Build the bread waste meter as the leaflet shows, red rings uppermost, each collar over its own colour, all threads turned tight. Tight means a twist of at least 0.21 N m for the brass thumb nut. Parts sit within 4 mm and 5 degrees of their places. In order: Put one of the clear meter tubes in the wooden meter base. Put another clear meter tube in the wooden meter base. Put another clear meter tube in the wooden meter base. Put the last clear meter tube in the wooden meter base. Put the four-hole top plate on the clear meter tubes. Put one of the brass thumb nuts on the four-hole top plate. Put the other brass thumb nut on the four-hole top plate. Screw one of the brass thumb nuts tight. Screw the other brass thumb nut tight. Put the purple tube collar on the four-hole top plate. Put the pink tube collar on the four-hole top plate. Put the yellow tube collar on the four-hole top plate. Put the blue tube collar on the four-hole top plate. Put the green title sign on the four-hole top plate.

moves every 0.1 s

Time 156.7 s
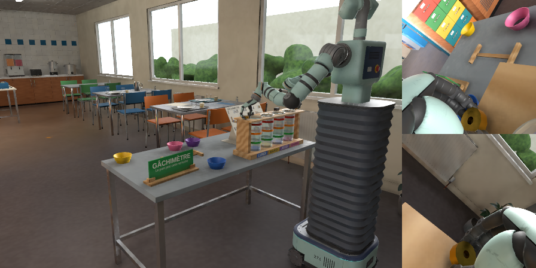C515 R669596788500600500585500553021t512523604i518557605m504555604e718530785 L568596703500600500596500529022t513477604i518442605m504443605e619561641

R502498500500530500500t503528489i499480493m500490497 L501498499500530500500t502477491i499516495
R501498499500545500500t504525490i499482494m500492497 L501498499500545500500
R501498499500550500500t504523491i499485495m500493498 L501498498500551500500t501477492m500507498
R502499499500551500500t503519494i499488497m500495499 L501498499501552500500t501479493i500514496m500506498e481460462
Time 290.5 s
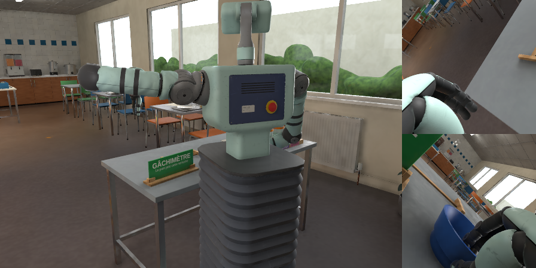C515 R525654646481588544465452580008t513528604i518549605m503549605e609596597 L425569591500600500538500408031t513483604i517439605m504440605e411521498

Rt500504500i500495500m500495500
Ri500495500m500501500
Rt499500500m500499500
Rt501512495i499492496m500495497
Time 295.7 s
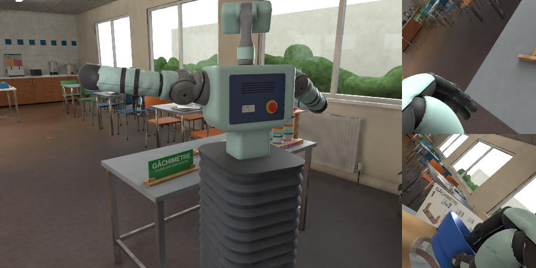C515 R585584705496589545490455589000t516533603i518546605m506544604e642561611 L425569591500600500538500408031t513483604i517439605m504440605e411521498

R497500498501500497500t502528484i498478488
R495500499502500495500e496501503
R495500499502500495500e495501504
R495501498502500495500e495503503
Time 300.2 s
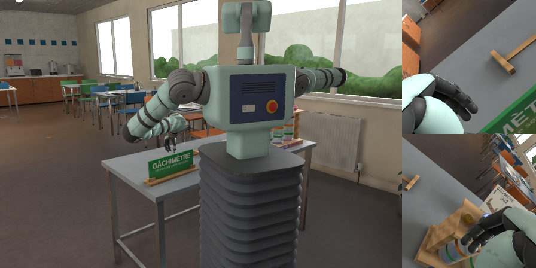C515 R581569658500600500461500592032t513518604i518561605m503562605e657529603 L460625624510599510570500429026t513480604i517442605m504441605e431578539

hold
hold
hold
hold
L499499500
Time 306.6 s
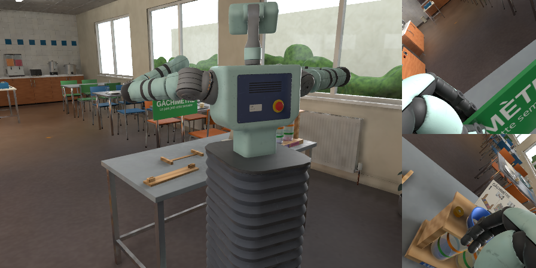C515 R589569664500600500461500592032t513518604i518561605m503562605e666529610 L467556630511599511570500428002t513469604i517455605m504456605e429540562

B510464500
B511460500
B512455500
B513451500
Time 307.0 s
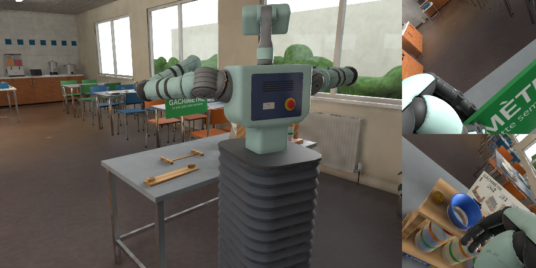C515 R604569676500600500461500592032t513518604i518561605m503562605e681529621 L482556642511599511570500428002t513469604i517455605m504456605e444540573

B514448500
B515445500
B515442500
B516439500
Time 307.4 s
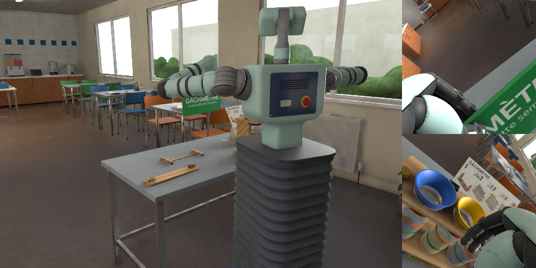C515 R622569690500600500461500592032t513518604i518561605m503562605e701529637 L500556656511599511570500428002t513469604i517455605m504456605e464540588

B517437500
B518435500
B518433500
B518431500
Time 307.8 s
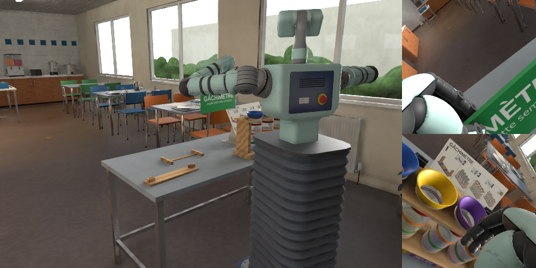C515 R648569710500600500461500592032t513518604i518561605m503562605e725529655 L526556676511599511570500428002t513469604i517455605m504456605e488540607

B518430500
B519430500
B519430500
B518430500
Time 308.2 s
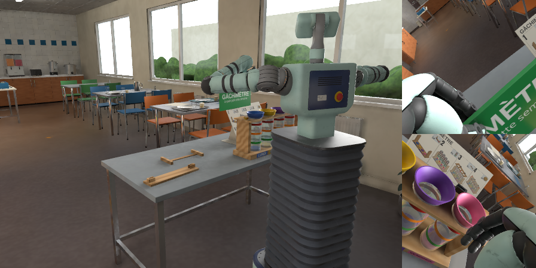C515 R674569730499600500461500592032t513518604i518561605m503562605e750529675 L552556696511599510570500428002t513469604i517455605m504456605e513540627

B518431500
B519432500
B518432500
B517434500
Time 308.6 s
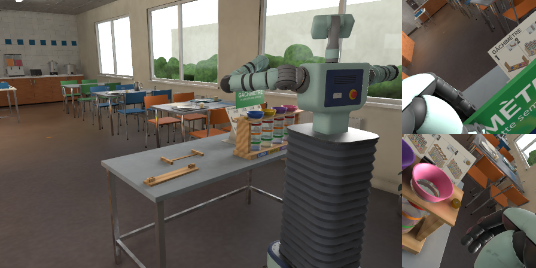C515 R700569750499600500461500592032t513518604i518561605m503562605e775529695 L577556716511599510570500428002t513469604i517455605m504456605e538540646

B517436500
B517438500
B516441500
B515444500
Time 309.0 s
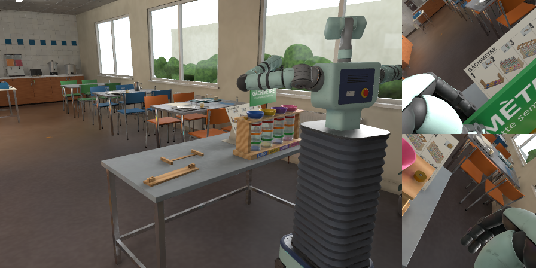C515 R723569768499600500461500592032t513518604i518561605m503562605e798529712 L600556734511599510570500428002t513469604i517455605m504456605e561540664

B514447500
B513451500
B512454500
B511458500
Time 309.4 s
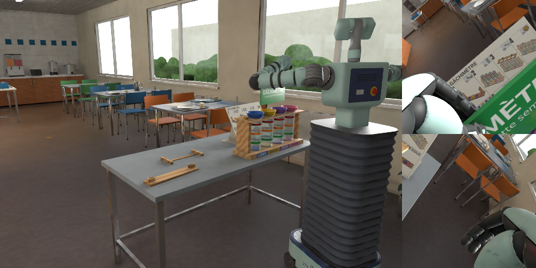C515 R741569782499600500461500592032t513518604i518561605m503562605e816529727 L619556748511599510570500428002t513469604i517455605m504456605e579540678

B510463500
B509467500
B508471500
B506476500
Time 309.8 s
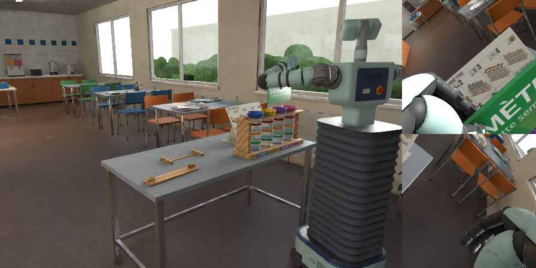C515 R753569792499600500461500592032t513518604i518561605m503562605e829529736 L631556758511599510570500428002t513469604i517455605m504456605e592540688

B505481500
B504486500
B502491500
hold
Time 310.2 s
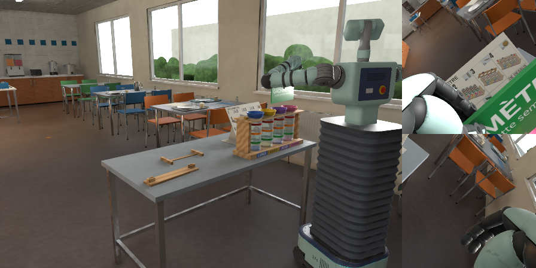C515 R759569796499600499461500592032t513518604i518561605m503562605e834529741 L637556762511599510570500428002t513469604i517455605m504456605e597540692

hold
hold
hold
hold
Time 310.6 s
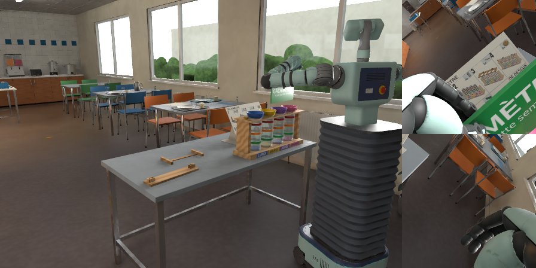C515 R758569795500600500461500592032t513518604i518561605m503562605e834529740 L636556762511599511570500428002t513469604i517455605m504456605e597540692

hold
hold
hold
hold
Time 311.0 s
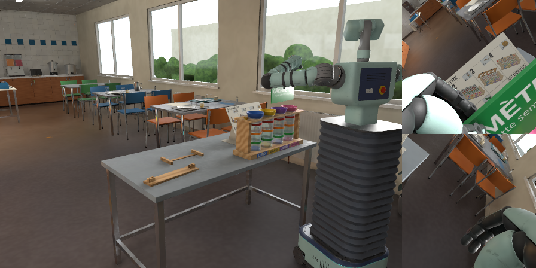C515 R759569796499600500461500592032t513518604i518561605m503562605e834529740 L637556762511599510570500428002t513469604i517455605m504456605e597540692

L488500498500501500500
L477501498501502501500
L470502498501503501500
L465503499501504501500e494520480
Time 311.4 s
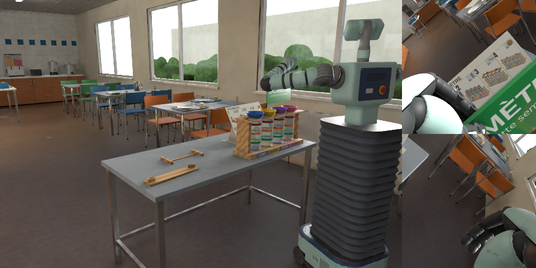C515 R758569796499600500461500592032t513518604i518561605m503562605e834529740 L628557762510599511568501426002t513469604i517455605m504456605e595544687

L464504499501504501500e496520481
L465504498501503501500
L470503498502503501500
L477505498502502501500
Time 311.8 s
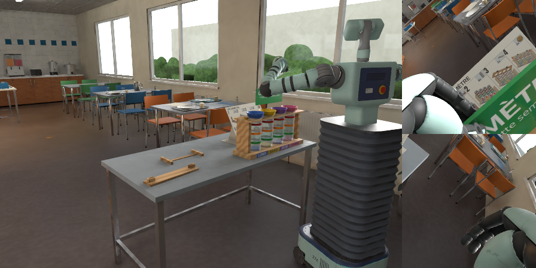C515 R758569796499600500461500592032t513518604i518561605m503562605e834529740 L613559761510599512563503423002t513469604i517455605m504456605e593551679

L485512499501501501500
L492516499500501501500
L497511499
hold
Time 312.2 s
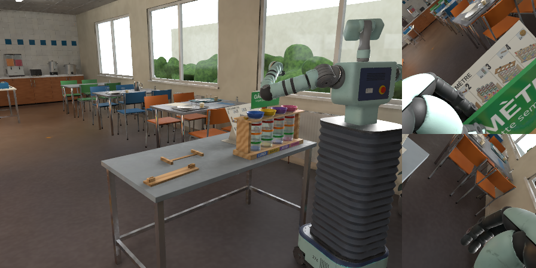C515 R758569796500600500461500592032t513518604i518561605m503562605e834529740 L608565761509599512562504421002t513469604i517455605m504456605e594555675

hold
hold
hold
hold
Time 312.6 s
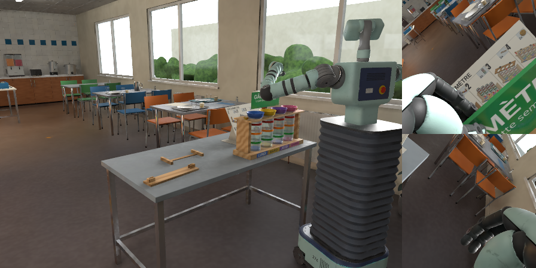C515 R758569796500600500461500592032t513518604i518561605m503562605e834529740 L608565761509599512562504422002t513469604i517455605m504456605e594555675

L501498499
hold
hold
hold
L502500494504500503500
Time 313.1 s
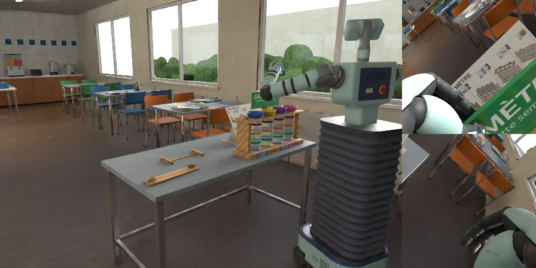C515 R758569796500600500461500592032t513518604i518561605m503562605e834529740 L609565761509599512562504422002t513469604i517455605m504456605e594555675

L504502489509500507500
L505503487510500508500e502517483
L505503488510500507500m500506497
L505504488510500507500
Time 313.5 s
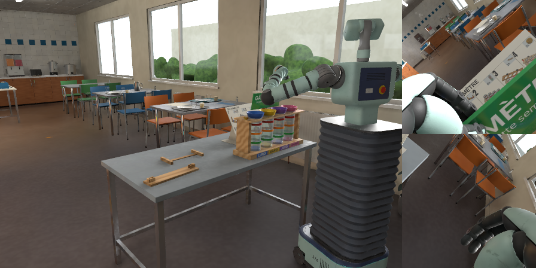C515 R758569796499600500461500592032t513518604i518561605m503562605e834529740 L610567757498597526561522423002t513469604i517455605m503456605e594562668

L505504488509500508500
L505504489509500508500
L505504490509501507500
L503501493506501504500
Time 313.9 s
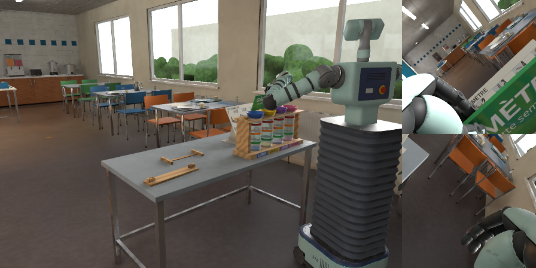C515 R758569796500600500461500592032t513518604i518561605m503562605e834529740 L612569753487591539556539427001t513469604i517455605m503456605e596567659

L501499496
hold
hold
hold
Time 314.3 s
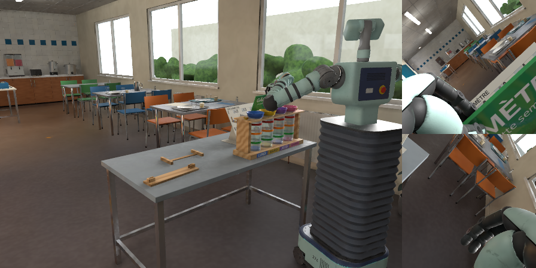C515 R758569796500600500461500592032t513518604i518561605m503562605e834529741 L612569753486590541556541428001t513469604i517455605m503456605e596567658

hold
L499498500
L498498501500501501500
L498498501500502501500
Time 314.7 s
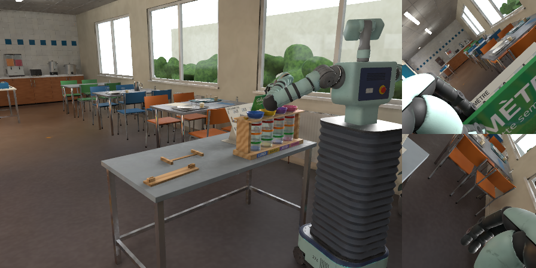C515 R758569796500600500461500592032t513518604i518561605m503562605e834529741 L612569753486590541555541427001t513469604i517455605m503456605e595567658

L499498501500502500500
L499498500
hold
hold
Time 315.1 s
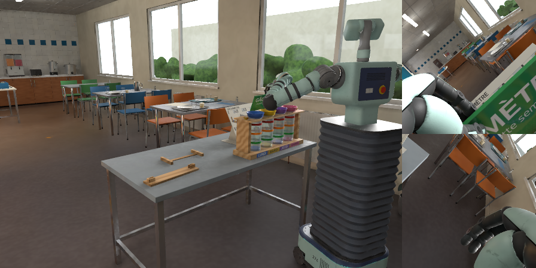C515 R758569796500600500461500592032t513518604i518561605m503562605e834529741 L611569754487590541554541426001t513469604i517455605m503456605e595566658

hold
L501498499500500501500
L501497499
hold
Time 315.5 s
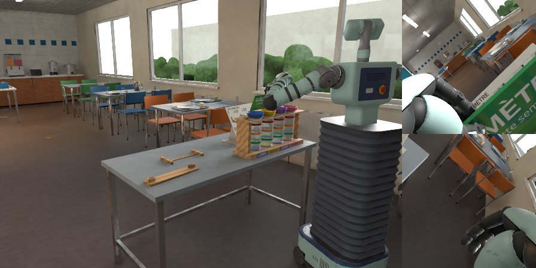C515 R758569796500600500461500592032t513518604i518561605m503562605e834529741 L612569754486590541554541426001t513469604i517455605m503456605e595566658

hold
Lt499488496
hold
L500499498
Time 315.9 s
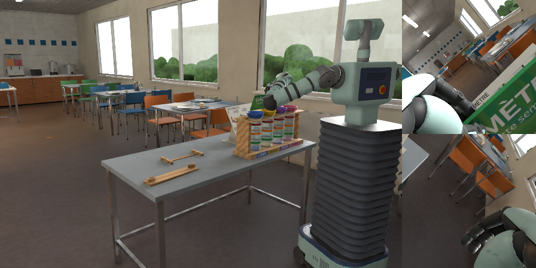C515 R758569796500600500461500592032t513518604i518561605m503562605e834529741 L612568754486590541554541426001t513470604i517455605m503456605e595566658

L500501498
L499503498
L499503498
L500503498
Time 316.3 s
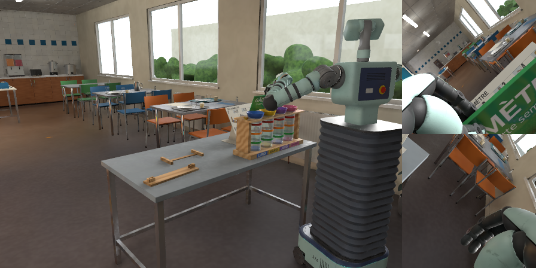C515 R758569796500600500461500592032t513518604i518561605m503562605e834529741 L611570754486590541554541426002t512470604i517455605m503456605e595567657

L502502497
L503501496499500500500
L500499498498500499500
L498498502496500497500
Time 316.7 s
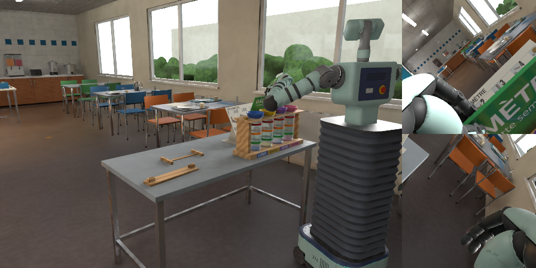C515 R758569796500600500461500592032t513518604i518561605m503562605e834529741 L612571753487591539554540426001t512470604i517455605m503456605e596567657

L496498504495500496500
L496498504495500496500
L496498504495500496500
L496499503495500496500
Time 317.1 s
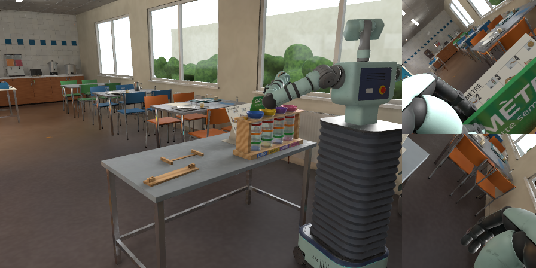C515 R758569796500600500461500592032t513518604i518561605m503562605e834529741 L610571755492594533556531423001t512470604i517455605m503456605e595565661

L496499503495500496500
L496500504495500496500
L496501504496500496500
L496502503496500496500
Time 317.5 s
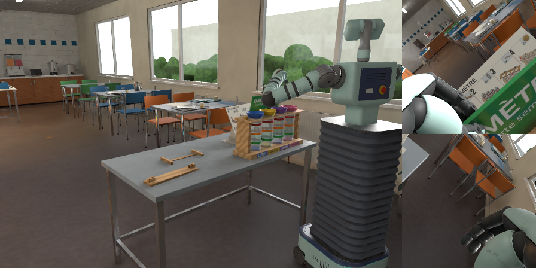C515 R759569796499600500461500592032t513518604i518561605m503562605e834529741 L609571757499597525558521421001t512470604i517456605m503456604e594563664

L496503503496500497500
L496504503496500498500
L496505502497500497500
L496506502497500497500
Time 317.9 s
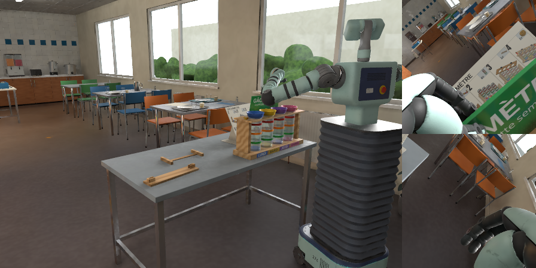C515 R759569796499600500461500592032t513518604i518561605m503562605e834529741 L608572758503598520559514420001t512469604i517456605m503456604e594561667

L499499499500500500500
L501497496502500502500
L501498496502500501500
hold
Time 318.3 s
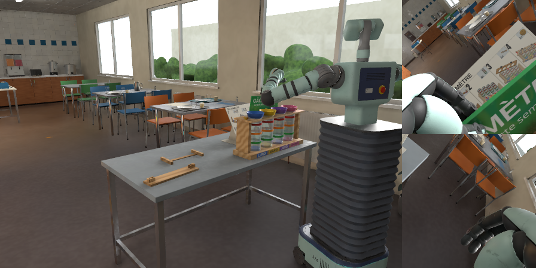C515 R758569796500600500461500592032t513518604i518561605m503562605e834529740 L607573759503598520558514420001t512469604i517455605m503456605e594561666

L501498497
hold
hold
L502498498
L502498500498499499500
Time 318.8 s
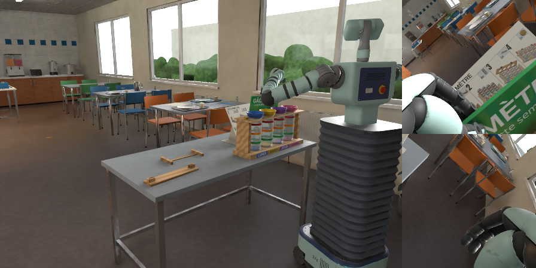C515 R758569796500600500461500592032t513518604i518561605m503562605e834529740 L607573759503598520559515420001t512469604i517455605m503455605e594561666

L503497502497499498500
L503496504496499498500
L503498503
L502500501500500499500
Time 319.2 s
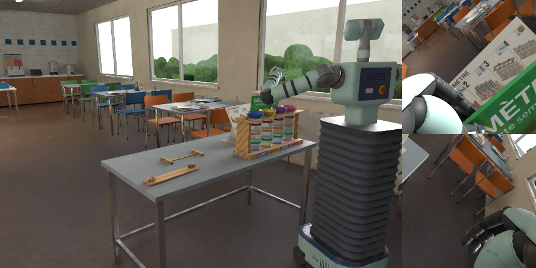C515 R758569796500600500461500592032t513518604i518561605m503562605e834529740 L608572760505599515560509420001t512469604i517455605m503456605e594560670

L499501499501500498500
L498501498501500498500
L497502497502500498500
L496504497502500498500
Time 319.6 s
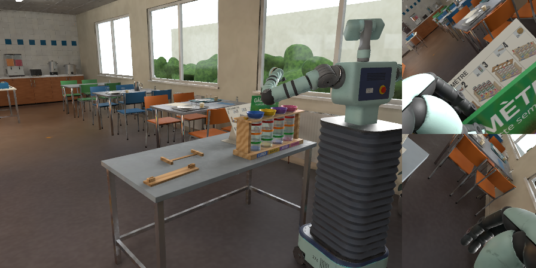C515 R759569796499600500461500592032t513518604i518561605m503562605e834529740 L608573760508598517560509421001t512469604i517455605m503456604e594561669

L496506496502500498500
L499499499500500500500
L501497501498500502500
hold
